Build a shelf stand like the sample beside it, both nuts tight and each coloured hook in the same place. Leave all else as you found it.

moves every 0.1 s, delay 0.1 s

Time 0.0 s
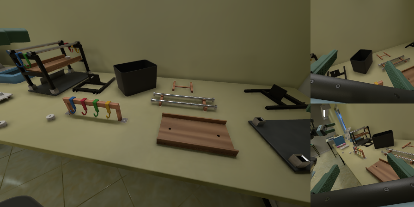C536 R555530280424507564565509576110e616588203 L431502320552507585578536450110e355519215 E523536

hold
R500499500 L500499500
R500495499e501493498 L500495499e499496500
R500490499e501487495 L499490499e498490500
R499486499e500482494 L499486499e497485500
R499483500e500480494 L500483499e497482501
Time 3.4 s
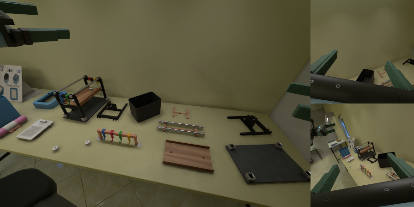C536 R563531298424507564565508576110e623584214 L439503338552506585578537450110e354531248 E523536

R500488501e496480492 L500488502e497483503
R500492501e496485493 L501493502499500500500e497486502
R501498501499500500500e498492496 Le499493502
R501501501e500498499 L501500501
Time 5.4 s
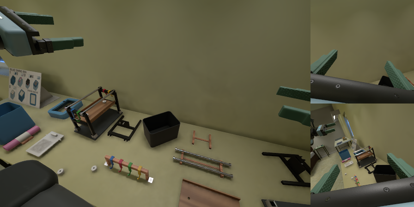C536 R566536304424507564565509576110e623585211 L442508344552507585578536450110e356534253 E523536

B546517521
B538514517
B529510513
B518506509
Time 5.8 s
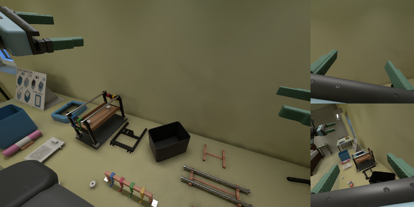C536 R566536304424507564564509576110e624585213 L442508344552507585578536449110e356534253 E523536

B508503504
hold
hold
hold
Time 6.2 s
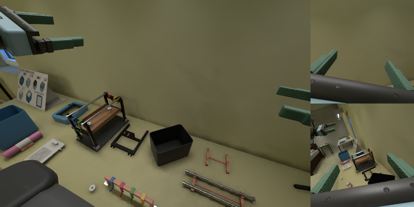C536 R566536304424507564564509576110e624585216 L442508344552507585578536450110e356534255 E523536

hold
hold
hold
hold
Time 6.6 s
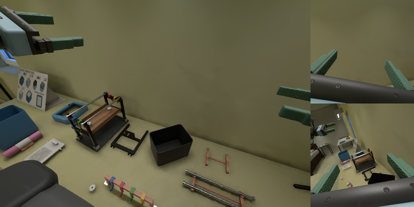C536 R566536304424507564565509576110e624585216 L442508344552507585578536450110e356534255 E523536

E493501
E472506
E440512
R500500500 E407518
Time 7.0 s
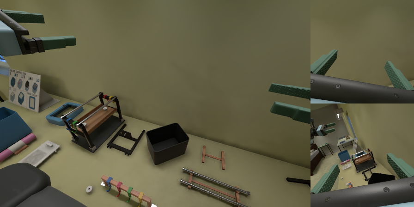C536 R561536308420507559560509580110e624585224 L434508340546507588581536455110e354534246 E520536

E385522
E379524
E391522
E420516
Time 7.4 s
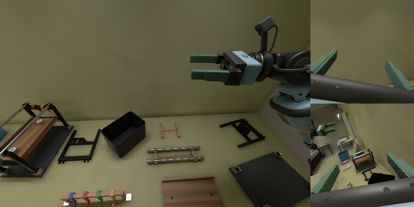C542 R517534329401507515516509598110e612583283 L389505299500507600593536497110e362532178 E492542

hold
hold
hold
hold
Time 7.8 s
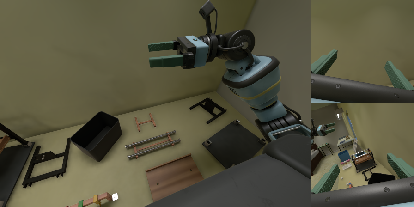C544 R495533331400507494495509599110e598582306 L377505275479507598592536517110e375531151 E480544

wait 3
R503503502500501499460
R507508504500502499460
R514514508500504498460
R520520512500506497460
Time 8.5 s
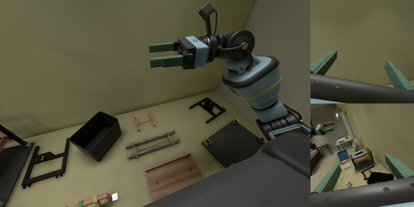C544 R497535332400509496497509600087e601583304 L377505275479507597592536517110e376531151 E480544

R526527517501508496460
R532534520501509495470
R536537522500511494500
R538538523500512494500
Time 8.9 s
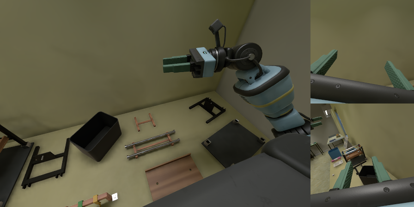C544 R510548339402515509510508599036e614584293 L377505275479507598592536517110e376531151 E480544

R538539524500511494500
R538540524500511494500
R539539524500512494500
R539539524499512493500e513503476
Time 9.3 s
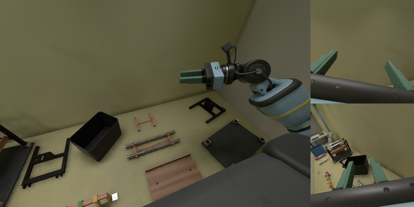C544 R527566350406524526528506596036e624585280 L377505275479507598592536517110e376531151 E480544

R539539524499511493500
R539539524499511494500
R539540524498512494500
R539539523498512494500
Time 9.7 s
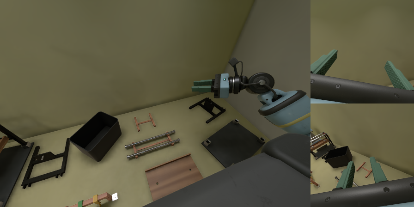C544 R543581359414532539543504590036e626587273 L377505275479507597592536517110e376531151 E480544

R539539522498511494500
R539539523498511494500
R538537522497511494500
R536536521497511495500
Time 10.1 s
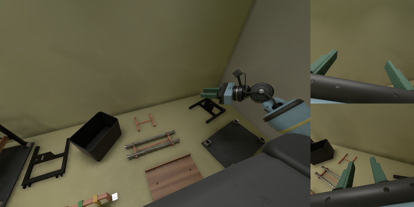C544 R560598369425541552558502582036e627588268 L377505275479507597592536517110e376531151 E480544

R535535520497510495500
R535535520497510495500
R535534520497510496500
R534533519497510496500
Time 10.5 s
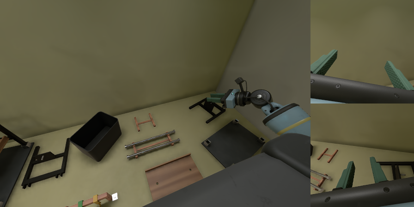C544 R576614377437549561570501572036e626589269 L377505275479507597592536517110e376531151 E480544

R532531518497509496500
R530529517497508496500
R525525514497507496500
R520519511498506497500
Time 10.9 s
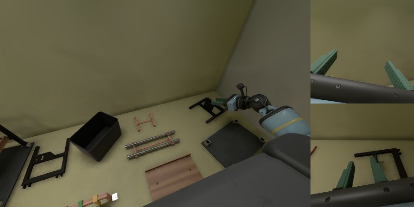C544 R591628385448555566579500562036e623591272 L377505275479507597592536517110e376531151 E480544

R513513507499505498500
R508508504
R504504502
R501501501
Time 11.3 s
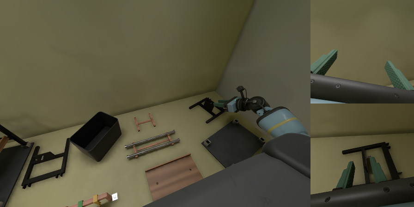C544 R597634388455558568583499556036e621592275 L377505275479507597592536517110e376531151 E480544

hold
hold
R499504502500501500500
R497510504
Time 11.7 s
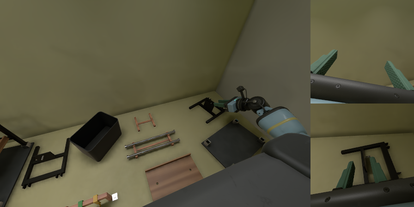C544 R598635389455558568583499556036e621593275 L377505275479507597592536517110e376531151 E480544

R494518507499501500500
R493523511
R493523512500501500500
R493521511
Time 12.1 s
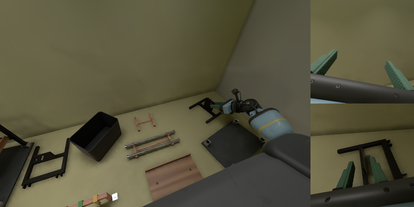C544 R595643392456558568583499555036e616596279 L377505275479507597592536517110e376531151 E480544

R494518509
R495515508
R496511506
R497507504
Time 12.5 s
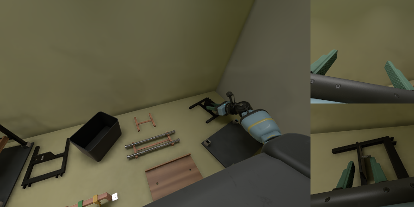C544 R593651396456558568584499555036e608599284 L377505275479507597592536517110e376531151 E480544

R499503502
hold
hold
R500500500500500500464
hold
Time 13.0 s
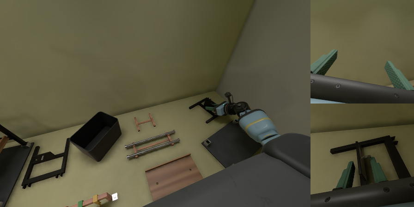C544 R592652397456558568584499555036e606599286 L377505275479507597592536517110e376531151 E480544

hold
hold
hold
hold
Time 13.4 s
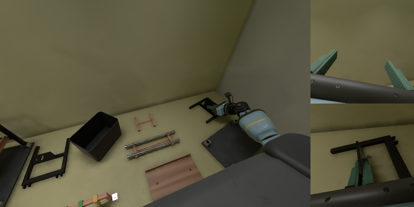C544 R592652397456558568584499555005e606599286 L377505275479507597592536517110e376531151 E480544

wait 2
R500498500
R500496500
R500490500
R501484499501500499500
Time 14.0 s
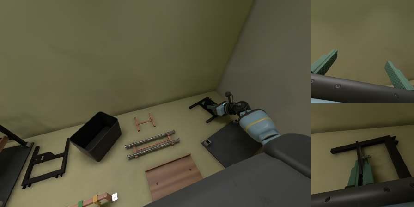C544 R592650397456558568584499555005e607599285 L377505275479507597592536517110e376531151 E480544

R503476496504500498500e514497488
R506469491506499496500e520496481
R510463486510498493500e528491474
R514460482513498490500e532487469
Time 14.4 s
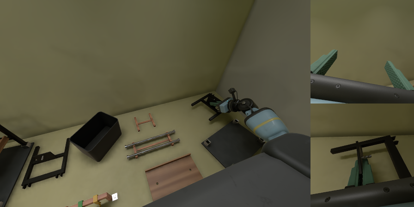C544 R594639394458556572583491555005e613597280 L377505275479507597592536517110e376531151 E480544

R517463477516497488500
R519468473518497486500
R520476472519498484500
R521482472519499482500
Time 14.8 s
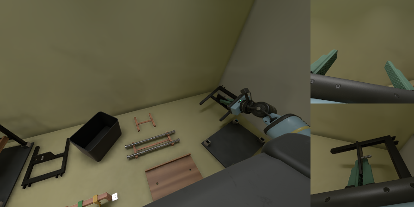C544 R602624384466544583576461552005e626591264 L377505275479507598592536517110e376531151 E480544

R522489472518500481500
R522493472517501480500
R522495472516503479500
R522493472515504479500
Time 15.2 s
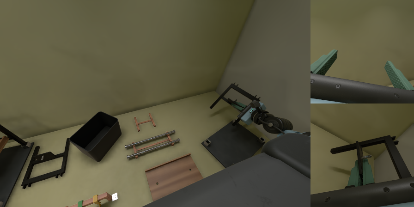C544 R611620371477530593559428537005e630591247 L377505275479507597592536517110e376531151 E480544

R522493473515504478500
R522495473514504477500
R522498473512506477500
R520500474511507478500
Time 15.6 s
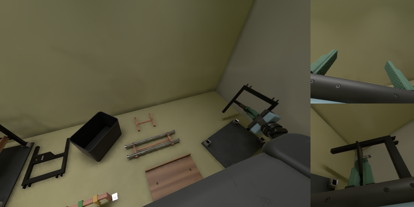C544 R621617359491515598531406517005e627595231 L377505275479507597592536517110e376531151 E480544

R517504477510506481500
R515508481508505484500
R511510487505504488500
R507510491503503491500
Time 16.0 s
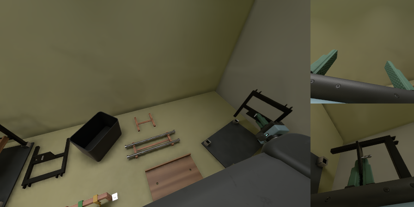C544 R628620349502503600505400503005e621599220 L377505275479507597592536517110e376531151 E480544

R503507495
R501506498501501499500
R500503500
hold
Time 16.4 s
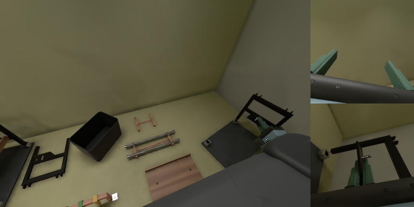C544 R630623347504500600499400500005e619601219 L377505275479507597592536517110e376531151 E480544

hold
R500500500
R501502500
R501504500
R501505500
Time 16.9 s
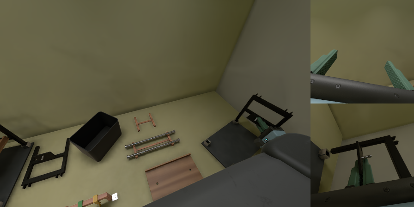C544 R630624347504500600499400500005e619601219 L377505275479507597592536517110e376531151 E480544

R501504500
R501504500
R501505500
R501505500
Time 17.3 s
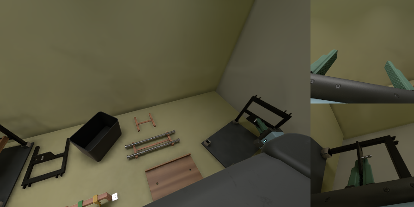C544 R630626347504500600499400500005e619601220 L377505275479507597592536517110e376531151 E480544

R500504500
R500505500
R500506500500499500500
R501500500500500500500
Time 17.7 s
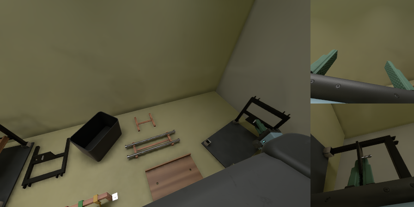C544 R630628348505501600499400501005e619601221 L377505275479507597592536517110e376531151 E480544

hold
hold
hold
hold
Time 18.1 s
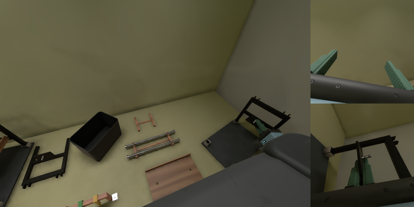C544 R630627347505501600499400501005e619601220 L377505275479507597592536517110e376531151 E480544

hold
hold
R500500499501499499500
R499502499
R499504499
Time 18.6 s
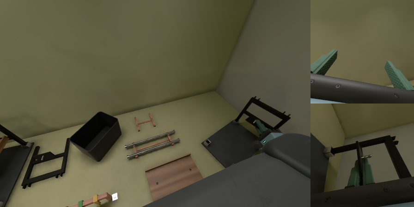C544 R630628347504501600499400501005e619601220 L377505275479507597592536517110e376531151 E480544

R500505500
R500505500501499500500
R499504499501499499500
R498504499501499498500
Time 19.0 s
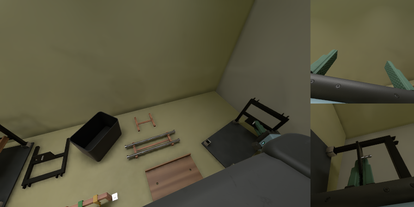C544 R630630347504500600498400500005e620601221 L377505275479507597592536517110e376531151 E480544

R498505499501499498500
R498505499501499498500
R498505499501499498500
R499505499501498499500
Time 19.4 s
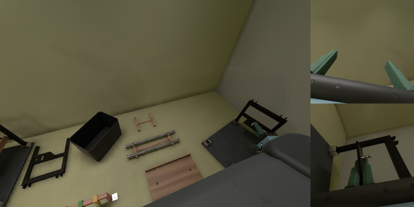C544 R630632347504498600495400499005e619602222 L377505275479507597592536517110e376531151 E480544

R499505500
R500507500
R501500500500499500500
R501500500
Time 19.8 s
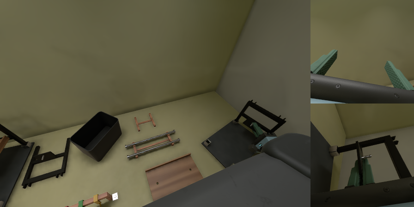C544 R630633347504497600494400498005e619603222 L377505275479507597592536517110e376531151 E480544

hold
hold
hold
hold
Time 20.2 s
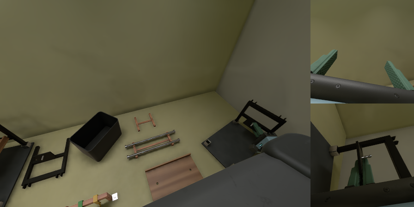C544 R629632347504498600494400498005e619602222 L377505275479507597592536517110e376531151 E480544

R500501500500500500529
hold
R500500500501499500500
hold
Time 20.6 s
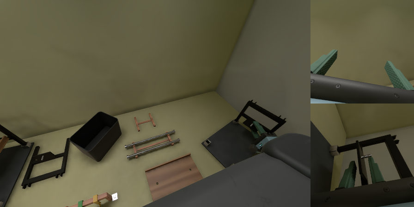C544 R629633347504498600494400498034e618602222 L377505275479507597592536517110e376531151 E480544

hold
R499499497
R499499494
R500500488
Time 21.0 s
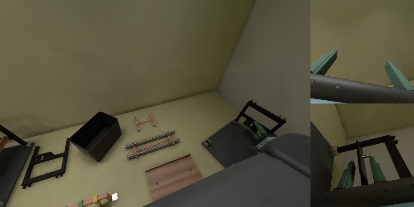C544 R629632346503497600494400498034e619602222 L377505275479507597592536517110e376531151 E480544

R500501483
R500497479
R500492477
R499484478
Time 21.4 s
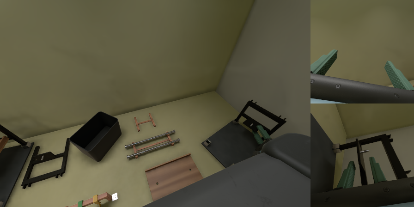C544 R629631336504497600494400498034e619598213 L377505275479507597592536517110e376531151 E480544

R499476481
R499470486
R499471490
R500478494
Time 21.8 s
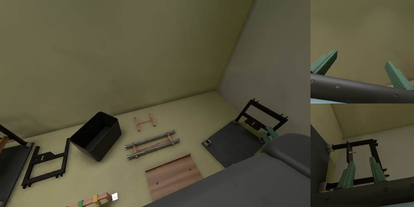C544 R629621330503498600494400498034e618594205 L377505275479507597592536517110e376531151 E480544

R500486497
R500493499
hold
hold
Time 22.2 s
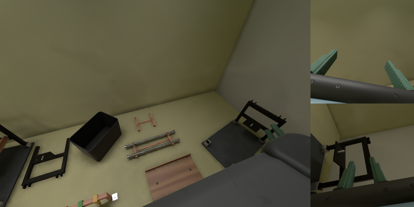C544 R629615329503497600494400498034e618591202 L377505275479507597592536517110e376531151 E480544

hold
B500502505
B500505515
B499509527
B498514539
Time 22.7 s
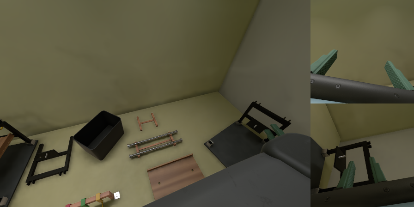C544 R628616329503497600495400497034e618591201 L377505275479507597592536517110e375531152 E480544

B498518549
B497521558
B497523565
B496524571
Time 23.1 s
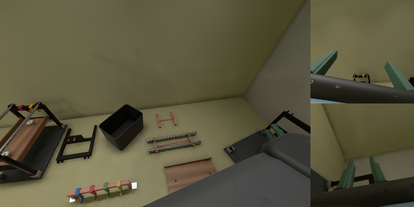C544 R629615329503497600494400497034e618591202 L377505275479507597592536517110e376531151 E480544

B496525574
B496526576
B496526575
B496525572
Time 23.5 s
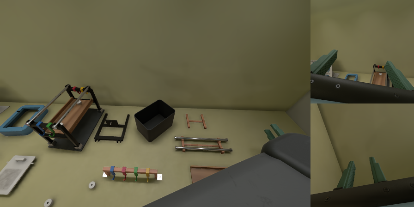C544 R629615329504497600494400497034e619591199 L377505275479507597592536517110e375531155 E480544

B497524567
B497521560
B498518551
B498514541
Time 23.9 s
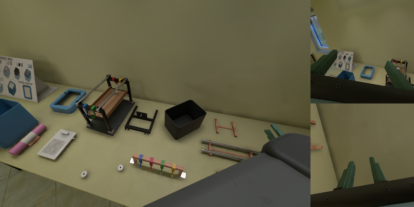C544 R629615329504497600494400497034e619591200 L377505275479507598592536517110e376531154 E480544

B499510530
B499506519
hold
hold
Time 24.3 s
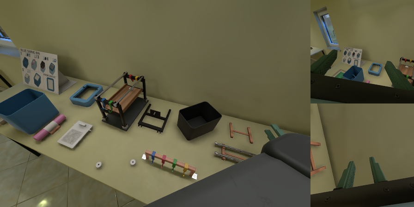C544 R629615329504497600494400497034e618591202 L377505275479507598592536517110e376531151 E480544

hold
hold
hold
hold
hold
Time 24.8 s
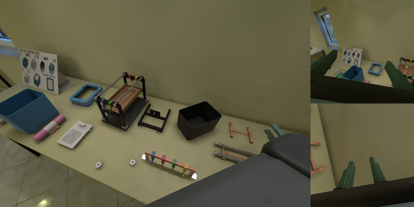C544 R629615329503497600494400497034e618591202 L377505275479507597592536517110e376531151 E480544

R500500500500500500540
R499499502500499502540
R497498504500499505540
R494497508500498509540
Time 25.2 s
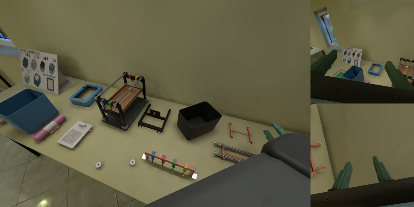C544 R628615330503497600497400497055e619591202 L377505275479507597592536517110e376531151 E480544

R492495511500496513536
R489493515500495517500
R486492518499494521500
R484491520499493523500
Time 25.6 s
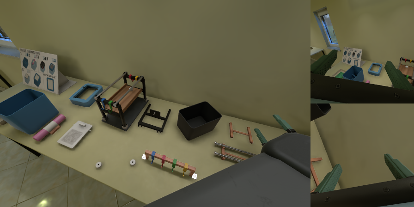C544 R623612336496497600524403498098e624589209 L377505275479507597592536517110e376531151 E480544

R483490521498492524500
R481490522498492525500
R480490522497492525500
R479489522496492524500
